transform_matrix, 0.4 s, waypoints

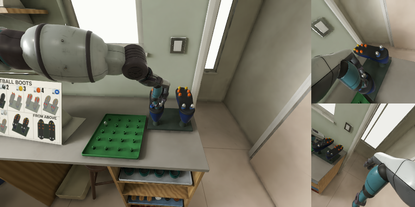R 468 -433 469, 0 0 -100, 100 0 0, 119, tips 21 -14 152, 30 130 154, 6 130 155. L 713 8 173, 1 -1 -100, -83 56 -1, 10, tips 21 -36 153, 23 -79 155, 9 -54 92. Base. Head 3 36. Camera 243 5 514, 81 4 -59, 5 -100 0
right matrix: -0.001 1.000 0.002 0.468 1.000 0.001 -0.002 -0.433 -0.002 0.002 -1.000 0.469; gripper: 0.119; thumb: 0.021 -0.014 0.152; index: 0.030 0.130 0.154; middle: 0.006 0.130 0.155
left matrix: -0.561 -0.828 0.006 0.713 -0.828 0.561 -0.009 0.008 0.004 -0.010 -1.000 0.173; gripper: 0.010; thumb: 0.021 -0.036 0.153; index: 0.023 -0.079 0.155; middle: 0.009 -0.054 0.092
base: 0.000 0.000 0.000
head: 0.053 0.628

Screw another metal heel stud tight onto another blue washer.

right matrix: -0.001 1.000 0.002 0.469 1.000 0.001 -0.002 -0.433 -0.002 0.002 -1.000 0.469
left matrix: 0.158 -0.987 0.015 0.712 -0.987 -0.158 0.005 0.009 -0.002 -0.016 -1.000 0.174; middle: 0.008 -0.055 0.092
